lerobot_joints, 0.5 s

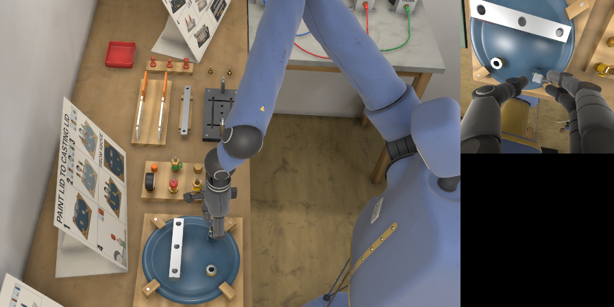R joints 135 16 -117 124 -55 28 -95, 570 31 115, 1 1 -100, 35 -94 -1, 33, tips 0 -29 177, 15 28 178, -15 27 178. Torso joints 500. Base. Camera 467 826 1389, 6 -63 -77, -98 -19 7
{"j1.pos": 134.7, "j2.pos": 16.1, "j3.pos": -117.4, "j4.pos": 123.5, "j5.pos": -55.0, "j6.pos": 27.9, "j7.pos": -94.5, "grip.pos": 22, "thumb_x.pos": 0.0, "thumb_y.pos": -28.6, "thumb_z.pos": 176.5, "index_x.pos": 15.2, "index_y.pos": 27.6, "index_z.pos": 177.9, "middle_x.pos": -15.2, "middle_y.pos": 26.9, "middle_z.pos": 178.0, "t1.pos": 499.8, "forward.pos": 0.0, "left.pos": 0.0, "turn_left.pos": 0.0}

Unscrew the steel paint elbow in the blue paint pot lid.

{"j1.pos": 131.8, "j2.pos": 17.3, "j3.pos": -113.9, "j4.pos": 122.9, "j5.pos": -59.7, "j6.pos": 27.2, "j7.pos": -39.1, "grip.pos": 22, "thumb_x.pos": 0.0, "thumb_y.pos": -28.9, "thumb_z.pos": 176.6, "index_x.pos": 15.2, "index_y.pos": 28.5, "index_z.pos": 178.2, "middle_x.pos": -15.2, "middle_y.pos": 26.9, "middle_z.pos": 177.5, "t1.pos": 498.6, "forward.pos": 0.0, "left.pos": -0.1, "turn_left.pos": 0.0}
